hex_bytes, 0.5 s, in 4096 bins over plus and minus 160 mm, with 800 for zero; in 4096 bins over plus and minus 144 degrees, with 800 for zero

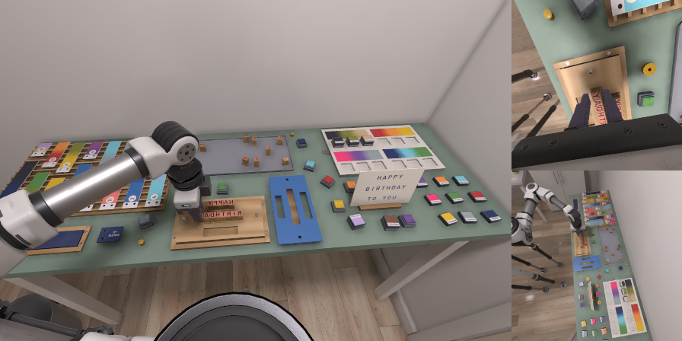R -145 511 327, 0 100 0, -8 0 100, 25. Base. Head -13 48. Camera 571, 0 74 67, 100 0 0

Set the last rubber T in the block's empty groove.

898C2C7D78017FF7EEC55800800800800800
